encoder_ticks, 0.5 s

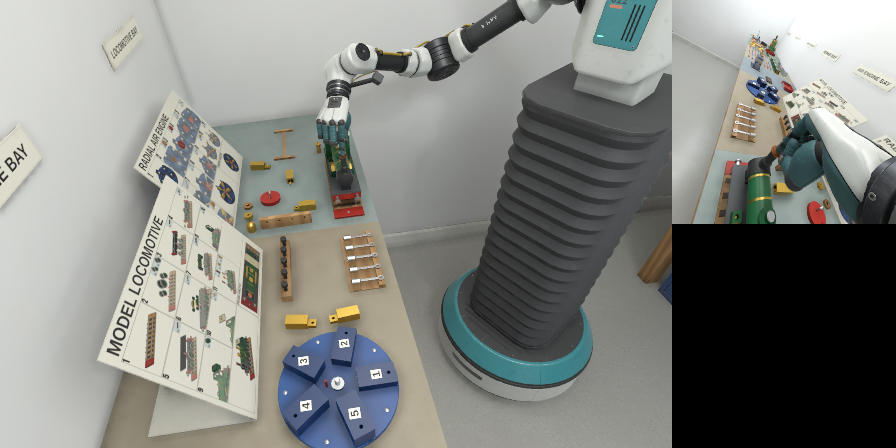R joints 19 46 89 85 -67 -41, 527 -366 1024, 21 28 -94, 73 59 34, 0, tips 21 44 80, 17 50 125, 6 44 75, -10 40 66, -22 39 60. Torso joints 449. Base. Camera 1021 333 1553, -40 -62 -67, -80 60 -8
2269,2567,3055,3020,1288,1579,0,21,44,80,17,50,125,6,44,75,-10,40,66,-22,39,60,449,0,0,2048

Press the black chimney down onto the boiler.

2262,2564,3043,3019,1287,1565,0,21,44,80,18,43,123,6,44,74,-10,40,66,-22,39,60,449,0,0,2048
